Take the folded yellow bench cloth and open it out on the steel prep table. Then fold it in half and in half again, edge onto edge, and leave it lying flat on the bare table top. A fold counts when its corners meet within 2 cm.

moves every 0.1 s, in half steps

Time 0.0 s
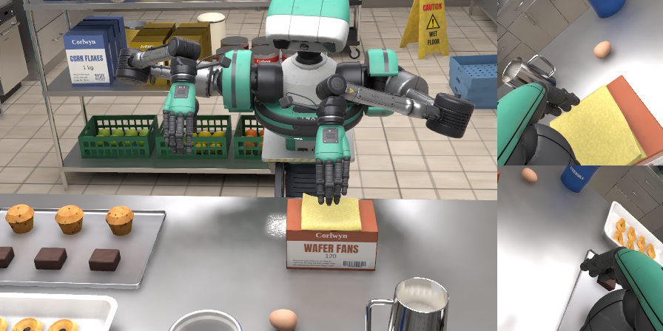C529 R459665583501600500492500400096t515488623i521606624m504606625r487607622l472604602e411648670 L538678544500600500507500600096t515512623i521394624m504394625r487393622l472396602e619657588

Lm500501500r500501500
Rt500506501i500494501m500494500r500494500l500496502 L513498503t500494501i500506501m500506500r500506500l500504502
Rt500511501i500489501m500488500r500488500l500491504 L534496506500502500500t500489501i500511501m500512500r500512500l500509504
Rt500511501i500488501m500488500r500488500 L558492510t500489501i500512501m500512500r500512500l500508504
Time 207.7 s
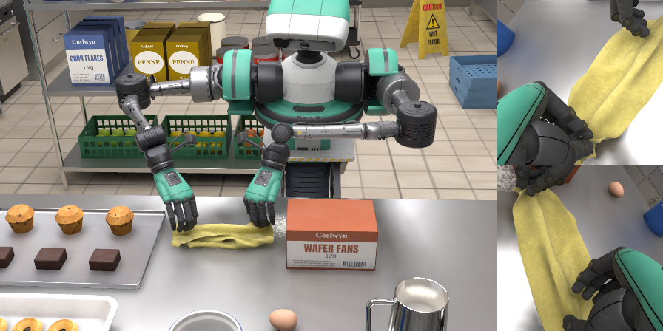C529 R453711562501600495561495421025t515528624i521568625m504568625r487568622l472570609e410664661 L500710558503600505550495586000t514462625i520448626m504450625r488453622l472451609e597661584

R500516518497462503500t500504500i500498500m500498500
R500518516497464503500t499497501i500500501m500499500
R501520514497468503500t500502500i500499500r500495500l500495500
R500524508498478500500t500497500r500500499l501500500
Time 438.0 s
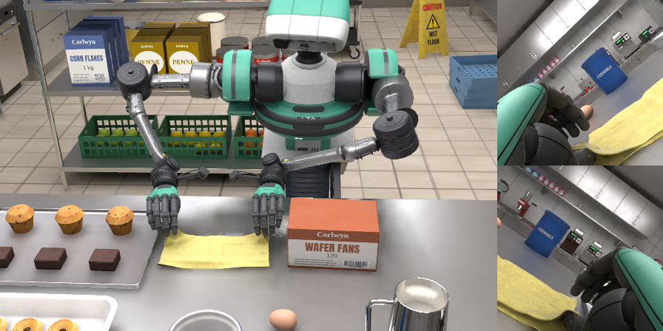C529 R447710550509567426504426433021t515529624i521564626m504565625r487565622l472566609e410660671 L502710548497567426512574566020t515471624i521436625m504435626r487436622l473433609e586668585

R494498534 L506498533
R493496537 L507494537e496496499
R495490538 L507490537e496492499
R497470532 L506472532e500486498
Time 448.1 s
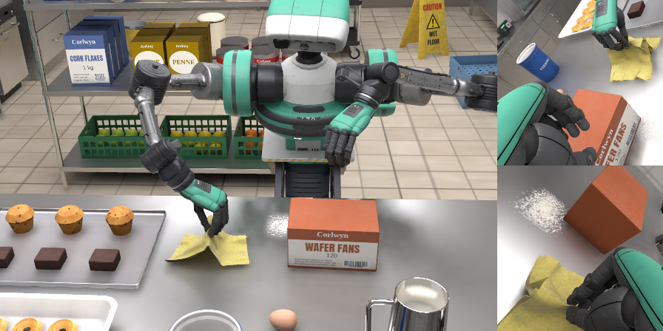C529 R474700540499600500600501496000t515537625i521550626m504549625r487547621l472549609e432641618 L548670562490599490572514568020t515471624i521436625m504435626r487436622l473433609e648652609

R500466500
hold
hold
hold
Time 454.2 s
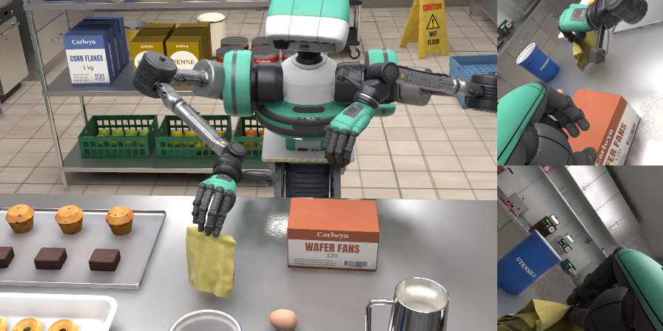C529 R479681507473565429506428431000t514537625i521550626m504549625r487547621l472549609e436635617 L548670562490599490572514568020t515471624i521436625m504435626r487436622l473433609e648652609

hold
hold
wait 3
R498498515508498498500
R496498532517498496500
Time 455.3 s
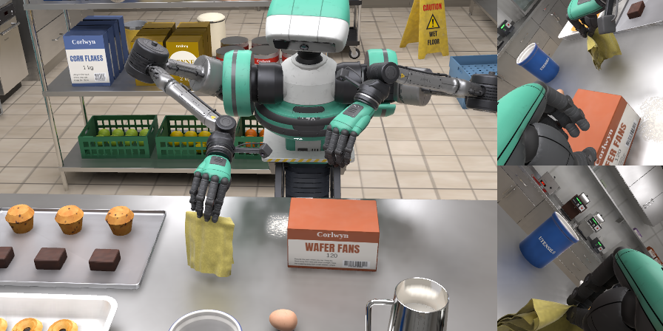C529 R477681523479584450505449414000t514537625i521550626m504549625r487547621l472549609e430629627 L548670562490599490572514568020t515471624i521436625m504435626r487436622l473433609e648652609

R493498564537498493500
R493496564537498491500
R491496564539496490500
R491498564539496492500
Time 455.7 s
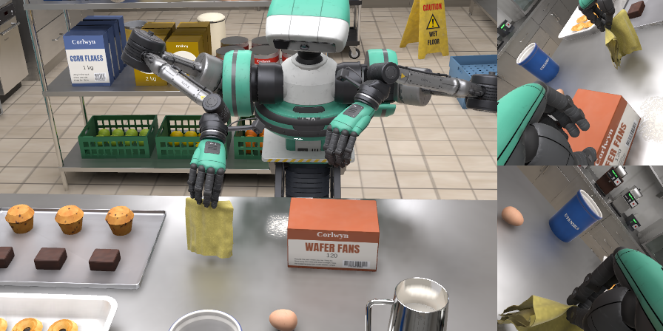C529 R475681537486595473505474404000t514537625i521550626m504549625r487547621l472549609e426626637 L548670562490599490572514568020t515471624i521436625m504435626r487436622l473433609e648652609

R493498564537498493500e484502529
R492498562537498493500
R491498562539496490500
R491500564539496490500
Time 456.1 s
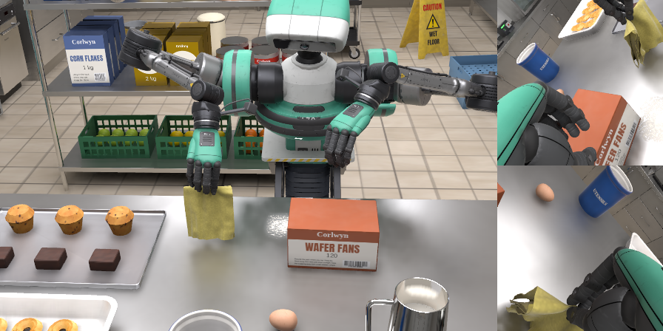C529 R474681552493600500507500400000t514537625i521550626m504549625r487547621l472549609e423627643 L548670562490599490572514568020t515471624i521436625m504435626r487436622l473433609e648652609

R491500564537498493500
R492500560537498493500
R492500549532498494500
R495498536524498496500
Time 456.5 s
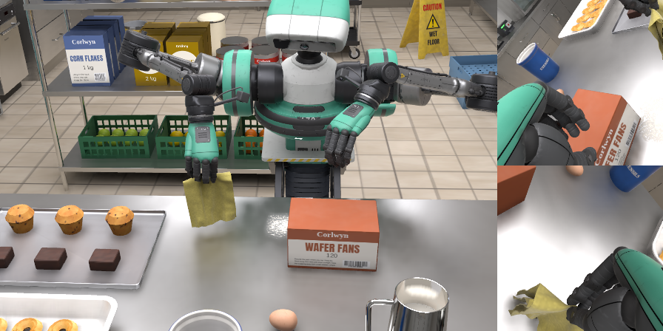C529 R473681564497597523510523403000t514537625i521550626m504549625r487547621l472549609e421628646 L548670562490599490572514568020t515471624i521436625m504435626r487436622l473433609e648652609

R497498519
hold
hold
hold
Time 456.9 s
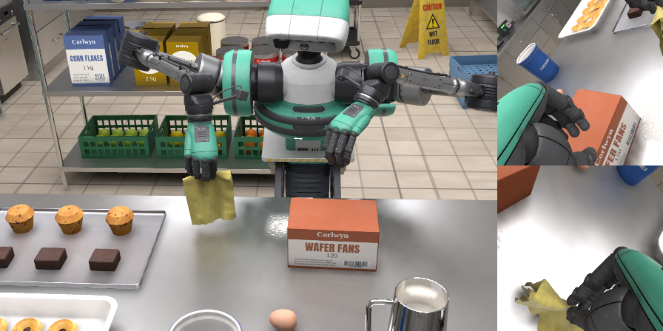C529 R473681566497597526510526404000t514537625i521550626m504549625r487547621l472549609e421629646 L548670562490599490572514568020t515471624i521436625m504435626r487436622l473433609e648652609

hold
hold
hold
hold
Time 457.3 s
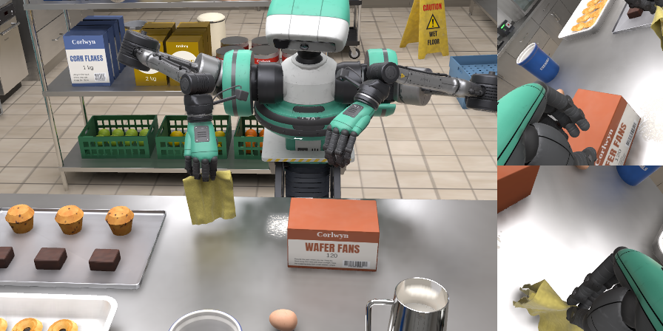C529 R473681566497597526510526404000t514537625i521550626m504549625r487547621l472549609e421629646 L548670562490599490572514568020t515471624i521436625m504435626r487436622l473433609e648652609

R500500500
hold
hold
hold
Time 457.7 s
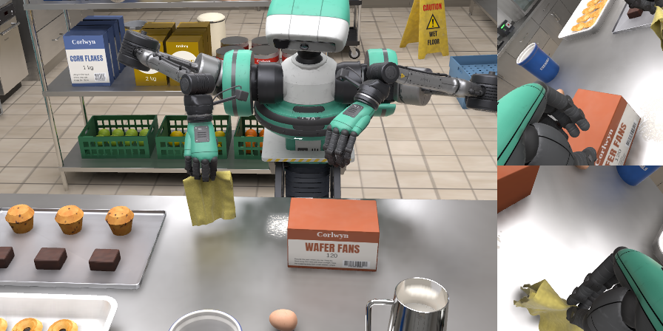C529 R473681566497597526510526404000t514537625i521550626m504549625r487547621l472549609e421629646 L548670562490599490572514568020t515471624i521436625m504435626r487436622l473433609e648652609

hold
hold
hold
hold
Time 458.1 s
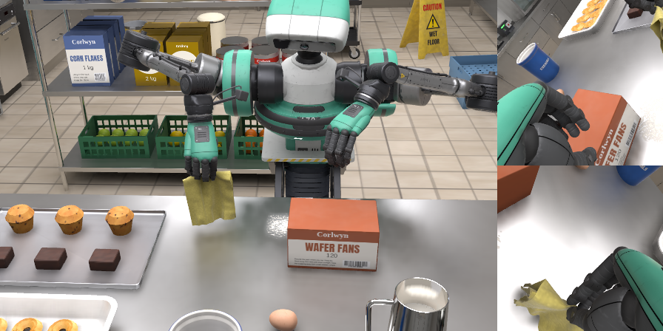C529 R473681566497597526510526404000t514537625i521550626m504549625r487547621l472549609e421629646 L548670562490599490572514568020t515471624i521436625m504435626r487436622l473433609e648652609

hold
hold
R500500500494500499500
R500502502487500497500
R500502502479502497500
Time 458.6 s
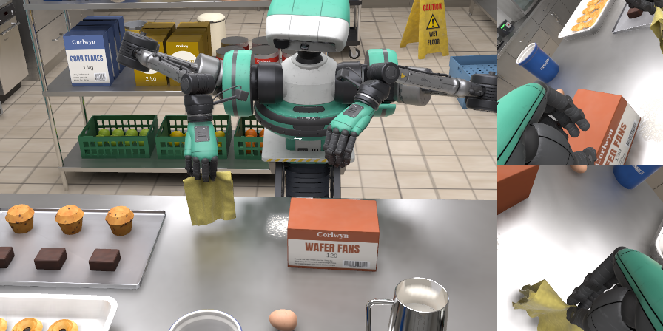C529 R473681566498598521510521403000t514537625i521551626m504549625r487547621l472549609e420630648 L548670562490599490572514568020t515471624i521436625m504435626r487436622l473433609e648652609

R500504502475502498500
R501504504472500496500
R502504501470500497500
R502504501470500497500
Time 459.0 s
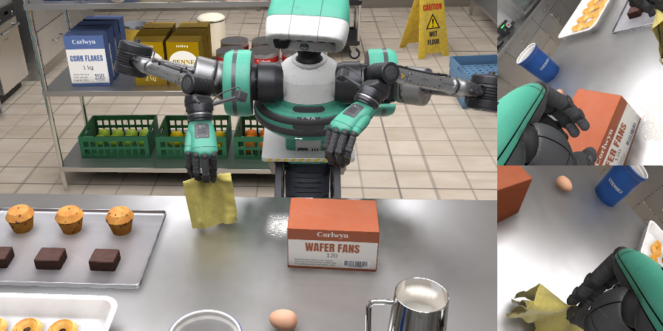C529 R473682565500600501510501400000t514537625i521551626m504549625r487547621l472549609e415638654 L548670562490599490572514568020t515471624i521436625m504435626r487436622l473433609e648652609

R502504501472500496500
R500504502477500497500
R502500501484500500500
R502500501492500500500
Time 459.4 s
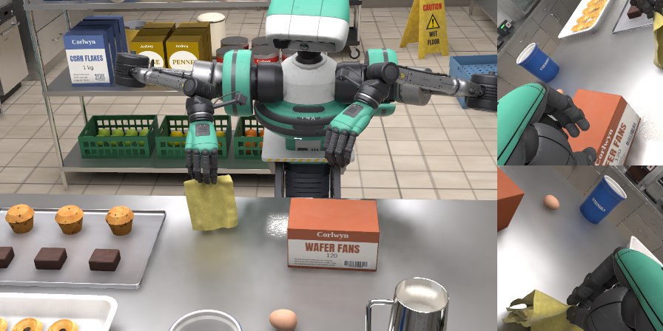C529 R473683565501599484509484402000t514537625i521551626m504549625r487547621l472549609e412647659 L548670562490599490572514568020t515471624i521436625m504435626r487436622l473433609e648652609

hold
hold
hold
R498500500
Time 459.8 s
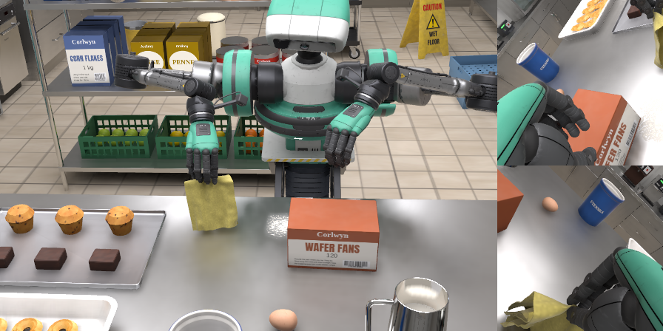C529 R473683565502599483509483402000t514537625i521551626m504549625r487547621l472549609e411648660 L548670562490599490572514568020t515471624i521436625m504435626r487436622l473433609e648652609

hold
hold
hold
hold
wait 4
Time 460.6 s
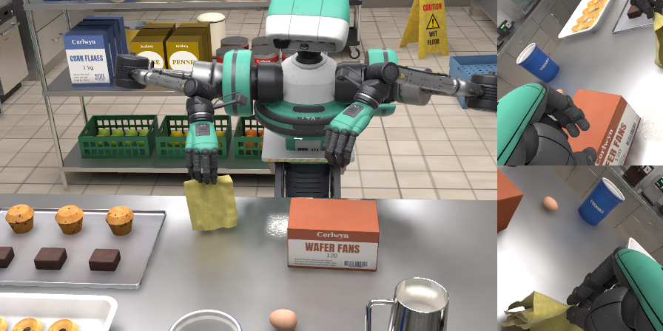C529 R473683565502599483509483402000t514537625i521551626m504549625r487547621l472549609e411648660 L548670562490599490572514568020t515471624i521436625m504435626r487436622l473433609e648652609

hold
R502514491502500500500
R503528479506500501500
R503538462513500501500e517454459
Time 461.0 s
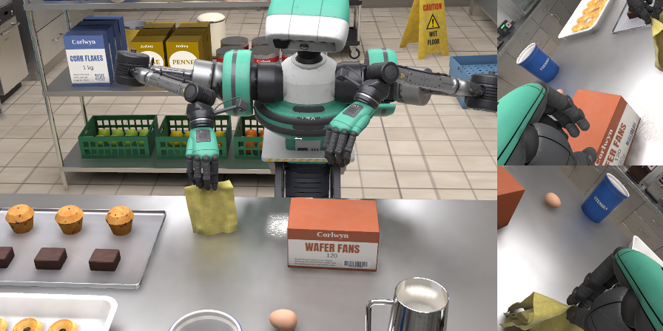C529 R473687562501599486509486401000t514537625i521551626m504549625r487547621l472549609e412645658 L548670562490599490572514568020t515471624i521436625m504435626r487436622l473433609e648652609

R502542448519500502500e528440439
R504542439523500503500e539438424
R505538437523500503500
R506540439523500503500
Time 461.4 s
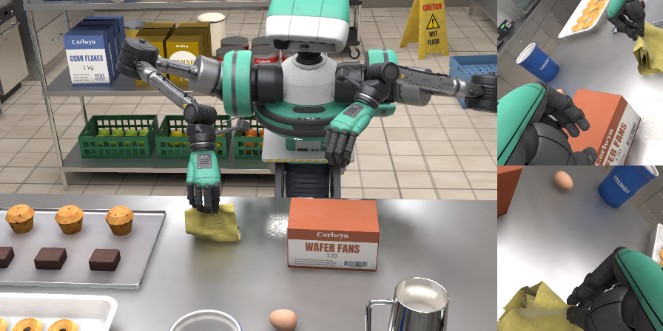C529 R474696549500600504510504401000t514537625i521551626m504549625r487547621l472549609e420633642 L548670562490599490572514568020t515471624i521436625m504435626r487436622l473433609e648652609

R504542439521500503500
R504542439521500503500
R502544442521500503500
R504542441517500502500
